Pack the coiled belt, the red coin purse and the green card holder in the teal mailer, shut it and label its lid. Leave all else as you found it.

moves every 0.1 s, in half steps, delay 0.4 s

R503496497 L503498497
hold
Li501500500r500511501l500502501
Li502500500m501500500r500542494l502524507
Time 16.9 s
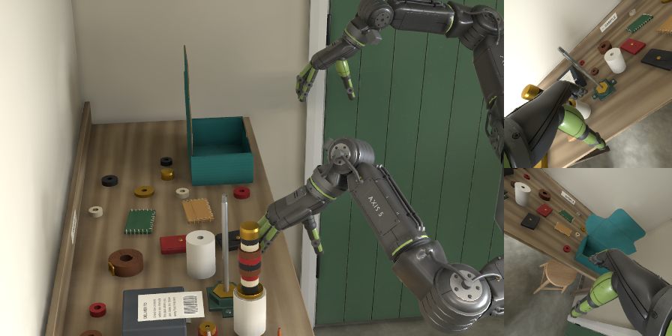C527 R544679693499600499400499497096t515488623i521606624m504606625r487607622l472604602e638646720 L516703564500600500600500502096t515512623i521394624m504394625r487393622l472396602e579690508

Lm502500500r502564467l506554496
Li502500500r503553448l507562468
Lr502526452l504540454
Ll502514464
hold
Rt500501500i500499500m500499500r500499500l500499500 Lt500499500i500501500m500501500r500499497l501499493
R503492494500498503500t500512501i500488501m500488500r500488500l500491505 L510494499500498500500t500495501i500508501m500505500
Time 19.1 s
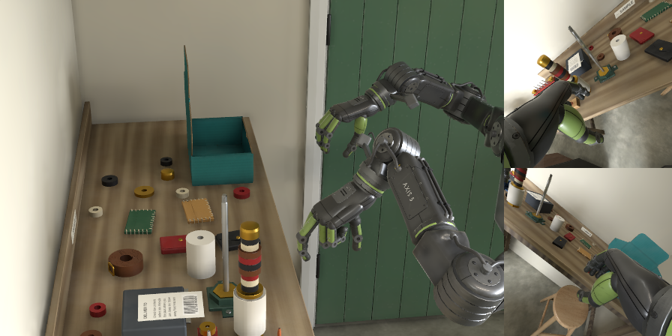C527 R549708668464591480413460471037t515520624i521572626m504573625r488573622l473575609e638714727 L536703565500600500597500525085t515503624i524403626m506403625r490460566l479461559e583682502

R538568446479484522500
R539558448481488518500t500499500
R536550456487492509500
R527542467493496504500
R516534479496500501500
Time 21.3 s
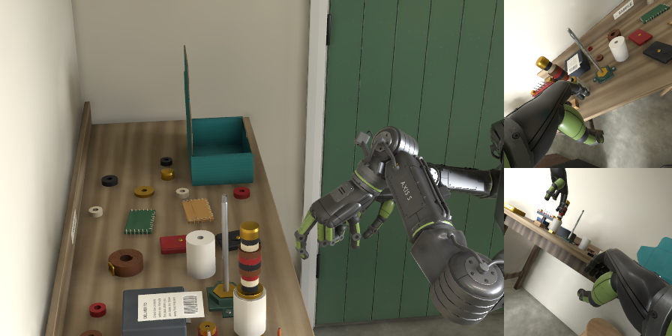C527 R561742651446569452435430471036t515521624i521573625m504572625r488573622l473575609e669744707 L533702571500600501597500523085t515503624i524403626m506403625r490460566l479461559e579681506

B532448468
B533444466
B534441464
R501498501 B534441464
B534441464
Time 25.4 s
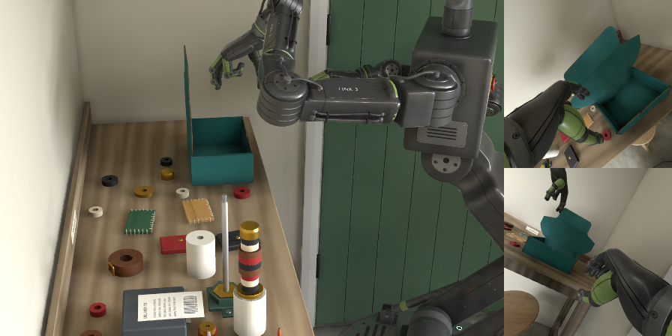C527 R545709762434569472429430493036t515521624i521573625m504572625r488573622l473575609e666713781 L493670696500600500600500490085t515503624i524403626m506403625r490460566l479461559e515649621

R500456497e500458500 L501456499e500458500
R501456499e500458500 L500458497e500458500
R501456499e500458500 L500456497e500458500
R501458499e500458500 L503458497e500460500
R501464499e501458499 L503464497e500462497
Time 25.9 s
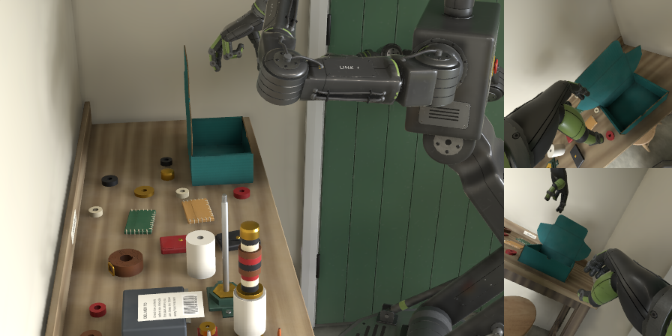C527 R545697762434569472429430493036t515521624i521573625m504572625r488573622l473575609e666702781 L493657696500600500600500490085t515503624i524403626m506403625r490460566l479461559e515638621

R501474499e504462499 L501474499e500468497
R501484499e503476497 L500484497
Re501492499
L503498497
hold
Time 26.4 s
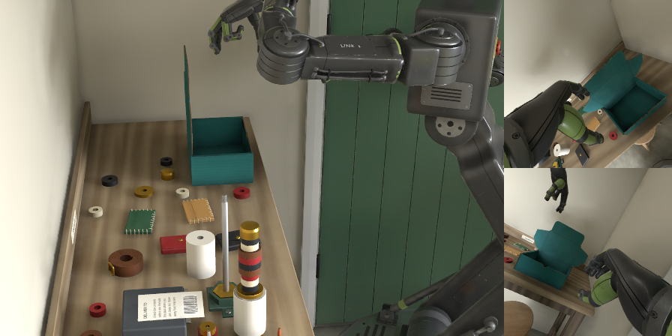C527 R545689762434569472429430493036t515521624i521573625m504572625r488573622l473575609e666691781 L493649696500600501599500490085t515503624i524403626m506403625r490460566l479461559e515628621

hold
hold
L495490488e503490489
L484486474501498499500e507490475
L472502452e512502457
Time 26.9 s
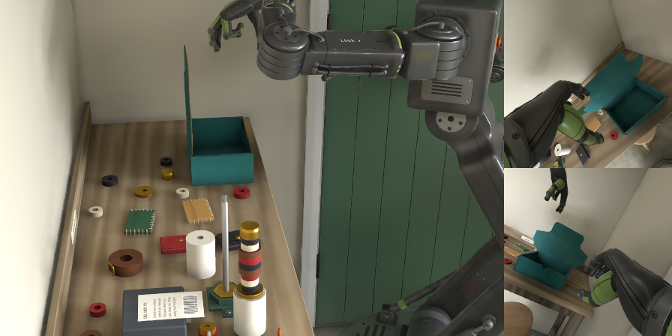C527 R545688762434569472429430493036t515521624i521573625m504572625r488573622l473575609e667690781 L493648696500600500600500490085t515503624i524403626m506403625r490460566l479461559e515627621

L462524435501496499500
L454544423503496497500
L451554420503496497500
L454556420501496499500
R501498499 L455558422501496499500
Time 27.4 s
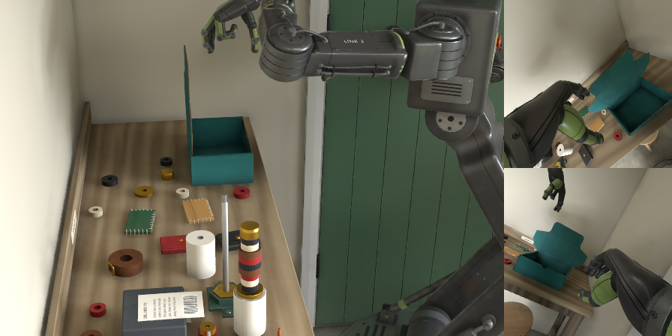C527 R545688763434569471429430493036t515521624i521573625m504572625r488573622l473575609e667690781 L487650688501600501600499492085t515503624i524403626m506403625r490460566l479461559e517628612

L457558423501496499500
L457558423
L457556423
L458554422500498500500e533512459
L457554420e530508464
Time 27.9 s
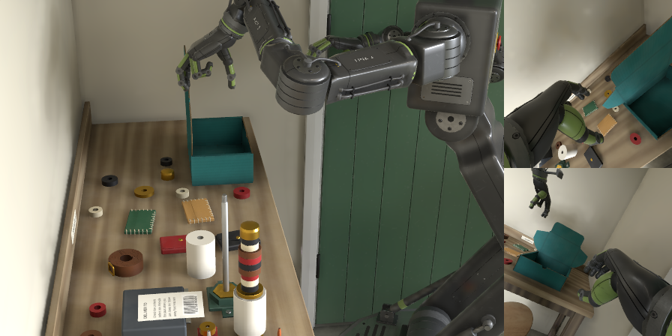C527 R545688762434569472429430493036t515521624i521573625m504572625r488573622l473575609e667690781 L473667665504600504600496496085t515503624i524403626m506403625r490460566l479461559e525637595

L455552419e528508469
L458552419499502501500
L458548419
L457550417499502501500
L457548417498502504500
